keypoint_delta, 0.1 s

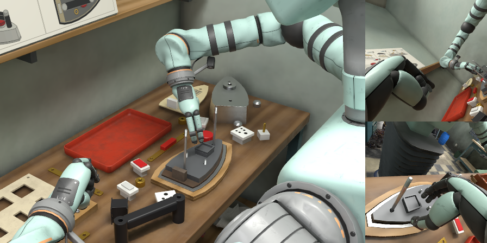R 47 575 980, 22 98 2, 3 1 -100, 40, tips 13 13 104, 20 66 105, 6 66 105. L -134 484 665, 18 53 83, -12 85 -51, 0, tips 18 -37 67, 15 -39 104, 5 -37 62. Base. Camera 650, 1 49 87, 100 -3 0

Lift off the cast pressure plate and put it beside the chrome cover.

R514503501525500474473498474t500500500i500500500m500500500 L500500500t500500500i500499501m500500500
